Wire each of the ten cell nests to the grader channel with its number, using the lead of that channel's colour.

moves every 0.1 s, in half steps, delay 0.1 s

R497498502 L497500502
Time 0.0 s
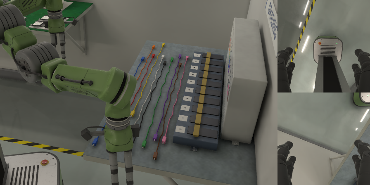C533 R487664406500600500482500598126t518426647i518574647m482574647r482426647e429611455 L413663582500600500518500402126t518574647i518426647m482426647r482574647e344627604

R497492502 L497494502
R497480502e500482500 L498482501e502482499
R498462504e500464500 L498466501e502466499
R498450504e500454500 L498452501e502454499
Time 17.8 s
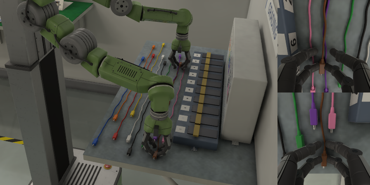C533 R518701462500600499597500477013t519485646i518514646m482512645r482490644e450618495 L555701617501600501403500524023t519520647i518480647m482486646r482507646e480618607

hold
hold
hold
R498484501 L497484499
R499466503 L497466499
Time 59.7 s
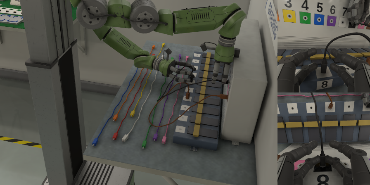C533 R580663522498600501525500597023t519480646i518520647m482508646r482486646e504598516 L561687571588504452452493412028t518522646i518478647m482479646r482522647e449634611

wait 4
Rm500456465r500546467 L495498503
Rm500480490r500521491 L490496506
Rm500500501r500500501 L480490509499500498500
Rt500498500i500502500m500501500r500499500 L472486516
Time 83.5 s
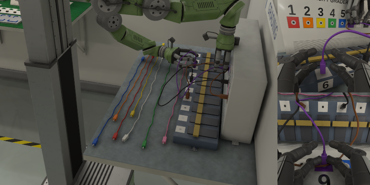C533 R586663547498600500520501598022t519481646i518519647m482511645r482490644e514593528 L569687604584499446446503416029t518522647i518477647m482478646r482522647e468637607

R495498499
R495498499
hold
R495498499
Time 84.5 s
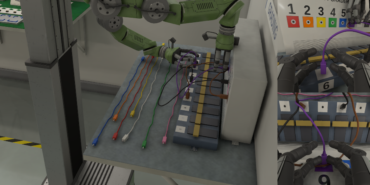C533 R586663547499600500521501598022t519481646i518519647m482511645r482490644e512594528 L570687604584499446446503416028t518522647i518477647m482478646r482522646e468637607

hold
Rt500497500i500503500m500485492r500513493 L490496503
Rm500515502r500484502 L482494508
Rm500517502r500482502 L468492516500498500500
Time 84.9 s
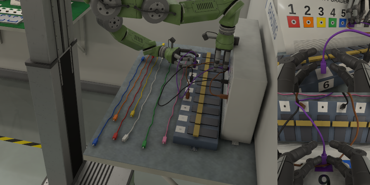C533 R586663547499600500521501598025t518479646i518520647m482512645r482488645e511595528 L569687604584499446446503416028t518522647i518477647m482478646r482522646e467637607

Rm500517502r500482502 L457486525502494499500
R495492499m500504500r500495501 L452482529509490495500
R492484498m500497500r500503500 L455478530517486493500
R487476494m500495500r500506500 L469472527528492489500
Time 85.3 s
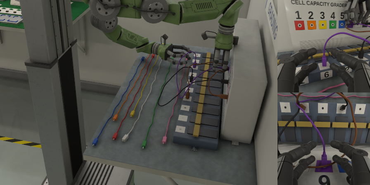C533 R585662547499600500521501598028t518478646i518522647m482526647r482473647e511595528 L560684610587500450451508413028t518522647i518477647m482478646r482522646e462636602

R479472487r500504500 L481468520538500485500
R467476470 L494466517546506483500
R457484453 L497468515551510485500
R449496439501502502500 L498468513554512485500
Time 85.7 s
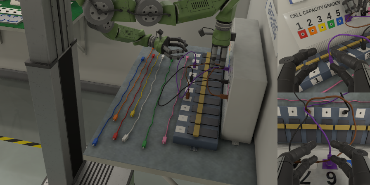C533 R580657543499600500521500598028t518478646i518522647m482523647r482478647e506597526 L557678615587506451452538420028t518522647i518477647m482478646r482522646e458634596

R444502430 L498470513554512485500
R441506425 L502478515553514488500
R441506425500500500500 L504486519554516490500
R440506423500502500500 L508494526553518493500
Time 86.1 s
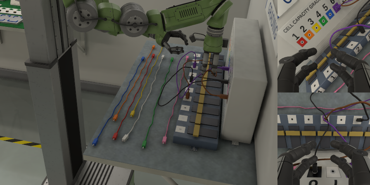C533 R569658528499600501521500598028t518478646i518522647m482522647r482478647e495603519 L557673618583519447451569447028t518522647i518478647m482478646r482522646e459634596

R440506423 L510502529553520495500
R440508423 L510506529553524495500
R441508425 L509508527552524498500
R440506423 L510510526550526499500
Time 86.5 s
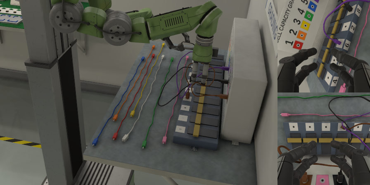C533 R556659511500600501522499598028t518478646i518522647m482522647r482478647e482609512 L559675624575537446448585487028t518522647i518478647m482478646r482522646e462634600

R440506423498502501500 L508510523550528499500
R441508425 L508510518548530500500
R443510429 L507512517548530503500
R447518438 L507514517548532503500
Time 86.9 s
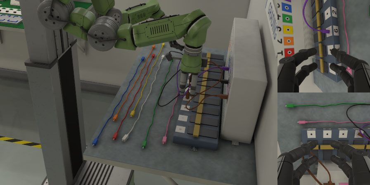C533 R544661495500600501523499597028t518478646i518522647m482522647r482478647e471612508 L561678629564557448450582529028t518522647i518478647m482478646r482522646e467634606

R451530450500502500500 L507512517546534504500
R458542462 L506512515544536505500
R464552472 L507512517542536506500
R468558479 L509512516543536508500
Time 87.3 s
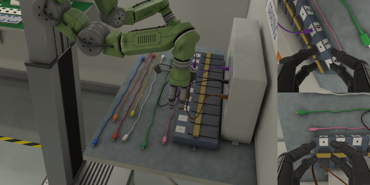C533 R535668485500600501524499597028t518478646i518522647m482522647r482478647e463616506 L562681633549575456461564566028t518522647i518478647m482478646r482522646e472634610

R467560482498502501500 L507514517542538509500
R467560482 L506514515540538510500
R469560481 L506514515539540512500
R472556484 L508514514536540514500
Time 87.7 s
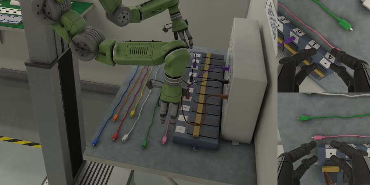C533 R528681481499600501525500597028t518478646i518522647m482522647r482478647e457621507 L564685637533590470480538590028t518522647i518478647m482478646r482522646e478633614

R473548485 L509514516534540515500
R481534490499502498500 L508514514533540518500
R487522494 L508512514532540521500
L505512513527534519500
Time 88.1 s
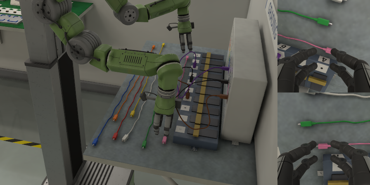C533 R524691478500600500525500597028t518478646i518522647m482522647r482478647e453625508 L566689640514598486506513599028t518522647i518478647m482478646r482522646e486632616

R495502499 L504510511522528518500
L501506506514520513500
L499502503508512507500
L498500501
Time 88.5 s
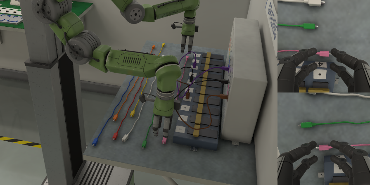C533 R523692478500600500525500597028t518478646i518522647m482522647r482478647e452625508 L566691643501600499524501597028t518522647i518478647m482478646r482522646e493630617

hold
hold
hold
R500500500
R503500501
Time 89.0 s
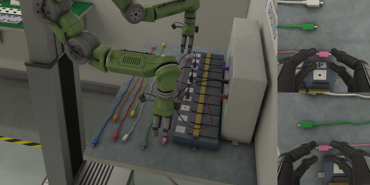C533 R523691478500600500525500597028t518478646i518522647m482522647r482478647e452625508 L566691643500600500525500597028t518522647i518478647m482478646r482522646e494630617

hold
hold
hold
R503514498i500499500m500498500r500501500 L503516498t500498500i500502500m500501500r500499500
R509532495t500510497i500484495m500484495r500515495 L508534498t500490497i500513496m500512496r500487496
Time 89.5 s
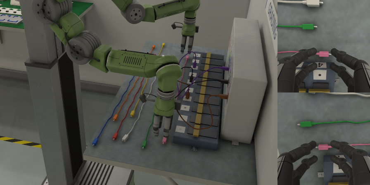C533 R524692478500600500525500597028t518478646i518522647m482522647r482478647e453625508 L566691643500600500525500597028t518522647i518478647m482478646r482522646e494630617

R507540496t500502500i500498500m500497500r500502500 L506540499t500498500i500503500m500502500r500498500
R502538499t500507498i500489497m500489497r500511497 L502538499t500493498i500510497m500509498r500491498
R494524501t500498502i500506502m500505502r500495502 L496526500t500503501i500496502m500496502r500504502
R488508502 L488512502i500496501
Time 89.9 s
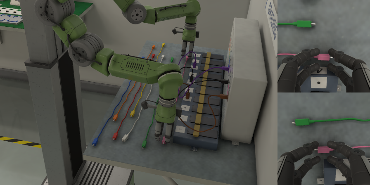C533 R525699477499600500526500597015t518483645i518514645m482514645r482485645e455627507 L568699643500600500525501597015t518516646i518485645m482484645r482516645e495631617

R473502506 L475502505
R464500509 L466498508
R462500510i500501500 L464496509
R469498506m500501500 L467498507
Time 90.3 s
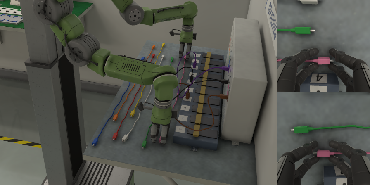C533 R521701479500600500525500597021t519482647i518519646m482518647r482481646e450627509 L564701644500600500525500597021t518518646i518481646m482481647r482519647e492632616

R483494503 L481496504
R496490500 L494490501
R503480501500508500500 L502478499501492502500
R504474500500518500500 L504472495501482502500
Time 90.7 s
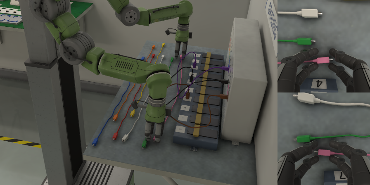C533 R517700480500600500525500597022t519481647i518519646m482519647r482481646e447627510 L559700645500600500525500597022t518519646i518481646m482481647r482519647e488633616

R504478502500534500500 L503476494500468500500
R501486506500546500500 L498486492500454500500
R499490507500552500500 L496490493500448500500
R501492506502554499500 L498492492500446500500
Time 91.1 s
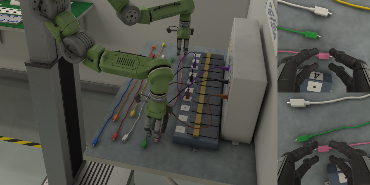C533 R518695480500600500547500588022t519481647i518519646m482519647r482481646e447625510 L560695644500600500502500600022t518519646i518481646m482481647r482519647e489632615

R503492505502554499500 L499492494500446500500
R501492506500554500500 L498492492500446500500
R501492506500554500500 L498492492502446499500
R501494506500554500500 L498492492502446499500
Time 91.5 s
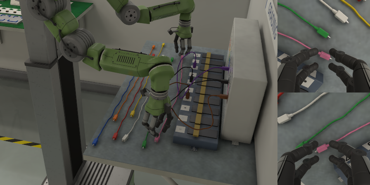C533 R519694482500600500578500563022t519481647i518519646m482519647r482481646e447624510 L560694642500600500463500593022t518519646i518481646m482481647r482519647e488631615

R501492506500554500500 L498490492499446498500
R501492506500554500500 L496492493499446498500
R501492506500554500500 L499492494500446500500
R501492506500554500500 L498492492500446500500
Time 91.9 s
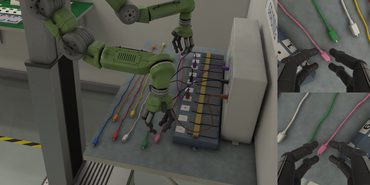C533 R519692483500600500596500527022t519481647i518519646m482519647r482481646e447622510 L560692641501600501429500571022t518519646i518481646m482481647r482519647e487630614

R501490506500554500500 L498490492500446500500
R501492506500552500500 L498492492500448500500
R500494504500540500500 L497494495500460500500
R501496502500526500500 L498496497500472500500
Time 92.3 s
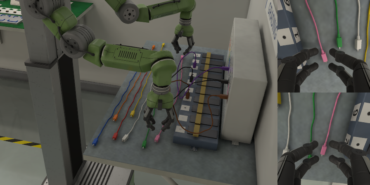C533 R520691484500600499599500487022t519481647i518519646m482519647r482481646e448620510 L560691639500600501407500537022t518519646i518481646m482481647r482519647e487629614

R498498501500512500500 L499496498500486500500
hold
hold
hold
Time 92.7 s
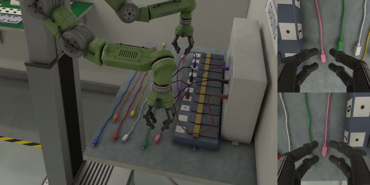C533 R520690485500600499597500475022t519481647i518519646m482519647r482481646e448620510 L560690639500600501403499525022t518519646i518481646m482481647r482519647e487629614

R500512500500506500500 L499512498499492498500
R502526499500512500500 L501524497499486498500
R503534498499516498500 L501534497500484500500
R503536498501514497500 L502536496500484500500
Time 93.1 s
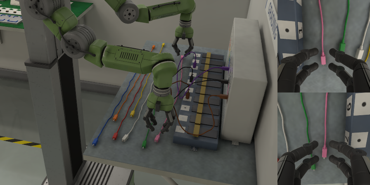C533 R521694485500600499595500470022t519481647i518519646m482519647r482481646e449621510 L561694638500600501402500519022t518519646i518481646m482481647r482519647e487629614

R502532499502510499500 L502534499499488498500
R500526500500504500500 L498526501
R498518501 L496518500
R498512501 L497510499502500499500
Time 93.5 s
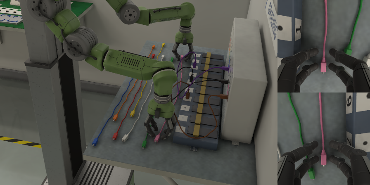C533 R522701485500600500593500464022t519481647i518519646m482519647r482481646e450622509 L561701638500600500401500512022t518519646i518481646m482481647r482519647e488630614

hold
R497502499
hold
hold
Rt500506500i500495500m500495500r500504500 Lt500496500i500504500m500505500r500495500
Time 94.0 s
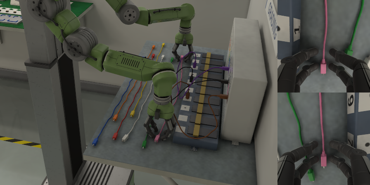C533 R521701485500600500593500464022t519481647i518519646m482519647r482481646e450623509 L561701638500600501401500512022t518518646i518481646m482481647r482519647e488630614

hold
Rm500495500r500504500 Lt500495500i500504500m500505500r500495500
Rt500507499i500495500m500495500r500504500 Lt500495500i500504500m500505500r500494500
Rt500507499i500495500m500495500r500504500 L502502499t500495500i500504500m500505500r500494500
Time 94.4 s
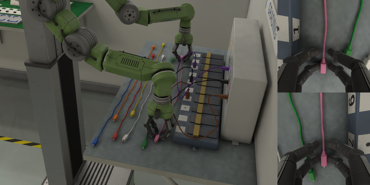C533 R521701485500600500593500464014t519485647i518515646m482514647r482485646e450623509 L560701638500600501401500512013t518514646i518485646m482486647r482516647e488630614

Rt500507499i500495500m500498500r500505500 Lt500495500i500504500m500505500r500493499
Rt500505500i500495500m500501500r500500499 Lt500495500i500505500m500506500r500492499
Rt500505500i500495500m500501500r500500499 Lt500495500i500505500m500501500r500497499
Rt500505500i500495500 Lt500495500i500505500r500497499
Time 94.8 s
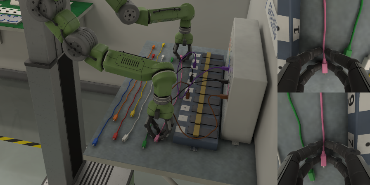C533 R521701485500600500593500464001t519492647i518509647m482513647r482486647e450623509 L561701638500600501401500512002t518508647i518490647m482489648r482516648e488630614

Rt500506499i500494499 Lt500494500i500505500m500500499
Rt500507499i500493499r500499500 Lt500494499i500506499
Rt500505499i500492499 Lt500493499i500507499
Rt500518490i500475486m500477489r500522490 Lt500496498i500506498
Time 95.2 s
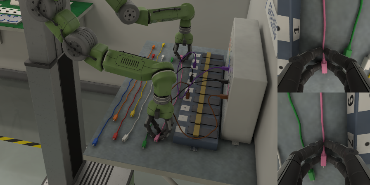C533 R521701485500600500593500464000t519493648i518508648m482513647r482485646e450623509 L561701638500600501401500512000t518506648i518491648m482488647r482515647e488630614

Rt500533477i500456466m500457471r500542473 Lt500480489i500526485m500525487r500475488
Rt500543464i500446445m500448453r500551456 Lt500466477i500544466m500544469r500456470
Rt500542465i500447447r500550457 Lt500457464i500553446m500552451r500447452
Rt500540467m500450455 Lt500461467i500550450m500552452r500448454
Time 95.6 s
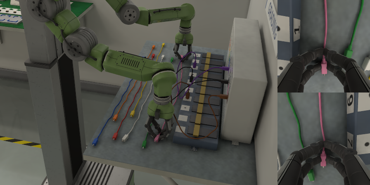C533 R522701485500600500593500464000t518496646i518505646m482510646r482488645e450623509 L561701638500600501401500512000t518503646i518495646m482490646r482512646e488630614

R496498500i500450450 L499496498
R496496500
L498496501
hold
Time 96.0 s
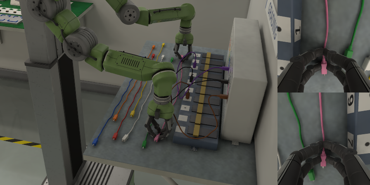C533 R521701485500600500593500464000t518495647i518505646m482510646r482488645e450623509 L561701638500600501401500512000t518503646i518494646m482490646r482512646e488630614

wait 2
Rt500511491i500478485
Rt500486500i500512500
hold
Ri500516503
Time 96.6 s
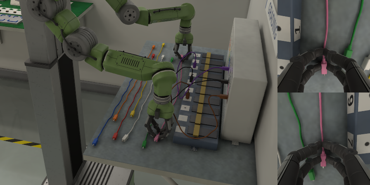C533 R521701485500600500593500464000t518491646i518504644m482510646r482488645e450623509 L561701638500600501401500512000t518503646i518494646m482490646r482512646e488630614

hold
Ri500505501
hold
hold
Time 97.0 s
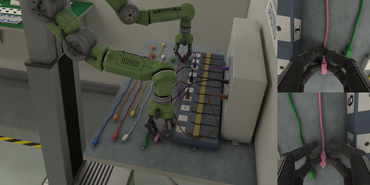C533 R521701485500600500593500464023t518481647i518520647m482510646r482488645e450623509 L561701638500600501401500512000t518503646i518494646m482490646r482512646e488630614

hold
Lt500490491i500522485
Lt500517500i500488500
hold
Li500486502
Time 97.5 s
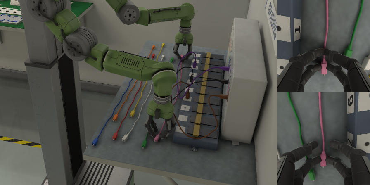C533 R521701485500600500593500464023t518481647i518520647m482510646r482488645e450623509 L561701638500600501401500512000t518507645i518495644m482490646r482512646e488630614

Lm500551453
hold
hold
hold
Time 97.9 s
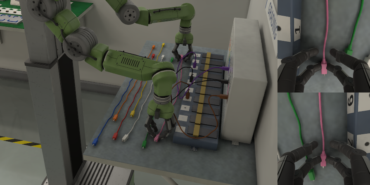C533 R521701485500600500593500464023t518481647i518520647m482510646r482488645e450623509 L561701638500600501401500512023t518520646i518481646m482490646r482512646e488630614

hold
R504492500 L499492498
R513484499499500498500 L498482497
R528470500500500496500 L496470493500502496500e488504495
R539458503501498490500 L497458490501504490500e476506491
R547442510506498478500i500502500 L499442487505506485500e468502488
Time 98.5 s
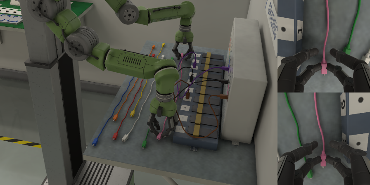C533 R525698485501600499593499464021t518481647i518518647m482510646r482488645e451622509 L561698637502600501401502512023t518520646i518481646m482490646r482512646e486630613

R549430521511496471500 L506428483505510481500e467498487
R552420530516496463500 L510422478506514478500
R559418535519496457500 L518418476506518478500
R570424534523494455500e492504502 L534422474506522483500
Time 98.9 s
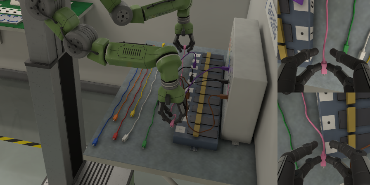C533 R536683489521597507592482466023t518481647i518520647m482510646r482488645e450620510 L563683634516599504403514520023t518520646i518481646m482490646r482512646e479630610

R577432530526494453500e503512498 L552430470507524484500e512496500
R572444526527496455500 L567442464505526488500
R559456522527496459500 L572454457502526492500
R534472520528498464500 L561466445503530494500
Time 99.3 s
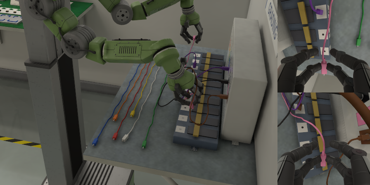C533 R552668497551583525584459463023t518481647i518520647m482510646r482488645e449621510 L573668628528596505410524537023t518520646i518481646m482490646r482512646e483629610

R511484515527502466500 L545474433502532496500
R496494509529506470500 L520480417503534498500
R493500504530508472500 L496484403503536498500
R493506499532512475500 L478490393504540500500
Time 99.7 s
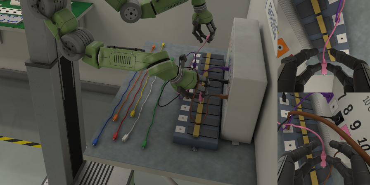C533 R558664500569561539572449453023t518481647i518520647m482510646r482488645e445624511 L584663613531595501422525557023t518520646i518481646m482490646r482512646e491626609

R492510498531514478500 L471492388503542501500
R488512500531516478500 L468494387503542501500
R485512502529516479500 L470494386503542501500
R483512503529518481500 L467496385502544503500
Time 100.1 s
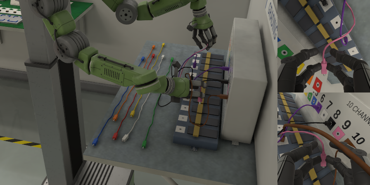C533 R557665500582539543558451435023t518481647i518520647m482510646r482488645e441627514 L579661589531595495443523579023t518520646i518481646m482490646r482512646e488626604

R483512503529518481500 L465496386502544503500
R485510502530518483500 L466494388503544501500
R486510503528518484500e490504506 L468492387504544502500e516498468
R486510503524516486500 L467494385504542502500
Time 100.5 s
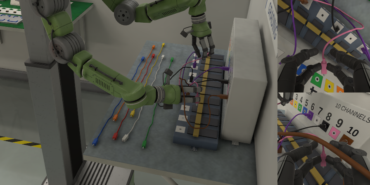C533 R554667501591519537542460418023t518481647i518520647m482510646r482488645e436630517 L573660564527596489471519594023t518520646i518481646m482490646r482512646e489625599

R486510503525518488500 L469494384505540504500
R486510503524518489500 L471494388506540506500
R484512504523518492500 L473494391504540507500
R481516504524516493500 L479500399508536509500
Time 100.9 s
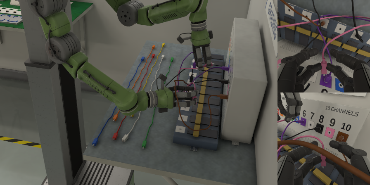C533 R551669501596504527527473408023t518481647i518520647m482510646r482488645e432630519 L566659539520597486501514599023t518520646i518481646m482490646r482512646e494623589

R479520503523516496500 L491504408510530510500
R477524504521516500500 L505508419512524514500
R475526505517514502500 L513512433514518517500
R475526505514510504500 L515512450514514517500
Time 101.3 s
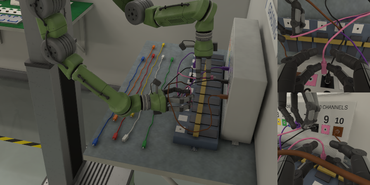C533 R547673501599499515515489402023t518481647i518520647m482510646r482488645e428631520 L564660519508599491522507597023t518520646i518481646m482490646r482512646e503615575

R480520505509506504500 L515510466513508515500
R486512503504504502500 L510506481508504509500
R490506503 L505502493502502503500
R495500503500500500500 L500500500500500500500
